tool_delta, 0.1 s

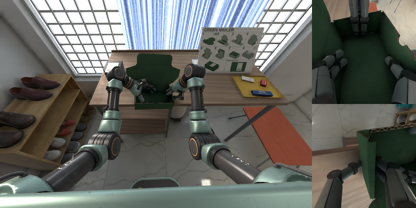R 88 537 465, -37 92 14, -93 -36 -6, 5, tips 0 -11 143, 12 11 144, -12 12 145. L -27 518 455, 70 71 4, -9 13 -99, 95, tips 0 60 145, 12 -56 147, -12 -49 148. Base. Head -2 52. Camera 1340, 0 79 61, 100 0 0

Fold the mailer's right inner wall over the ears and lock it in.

R503496509501501501495t500517492i500489496m500487496 L522501487499504494530t500522494i500499500m500483497 B500500500 E500501
